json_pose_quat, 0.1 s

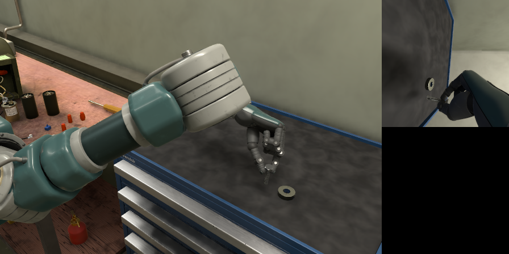R 484 -389 69, -53 -48 -70, 66 -75 0, 0, tips 17 36 125, 17 55 125, 6 45 64, -11 42 57, -22 42 52. Camera -84 -659 529, 65 56 -51, 65 -76 -1
{"arm": {"position": [0.484, -0.389, 0.069], "rotation": [0.139, 0.862, 0.327, -0.362], "gripper": 0.000, "thumb": [0.017, 0.036, 0.125], "index": [0.017, 0.055, 0.125], "middle": [0.006, 0.045, 0.064], "ring": [-0.011, 0.042, 0.057], "little": [-0.022, 0.042, 0.052]}}

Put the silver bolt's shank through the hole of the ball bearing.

{"arm": {"position": [0.489, -0.396, 0.068], "rotation": [0.180, 0.821, 0.371, -0.396], "thumb": [0.018, 0.044, 0.123], "index": [0.017, 0.048, 0.122], "ring": [-0.010, 0.043, 0.056], "little": [-0.022, 0.042, 0.051]}}
